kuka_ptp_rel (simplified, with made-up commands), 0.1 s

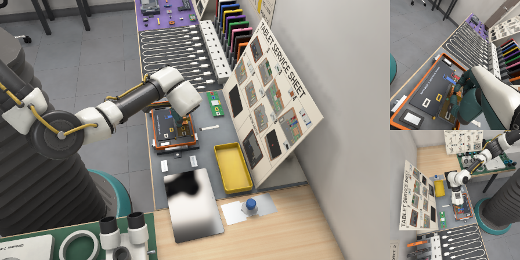R joints 1 35 85 67 -67 -62, 395 -371 802, 0 0 -100, 63 78 0, 2, tips 18 34 107, 19 56 107, 7 45 62, -10 43 56, -22 42 51. Torso joints 449. Base. Camera -60 -851 1541, 48 43 -77, 65 -76 -2

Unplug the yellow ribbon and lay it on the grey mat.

PTP_REL {A1 4.53, A2 -1.81, A3 -4.92, A4 -1.62, A5 -1.28, A6 -1.93}
GRIP(0.0)
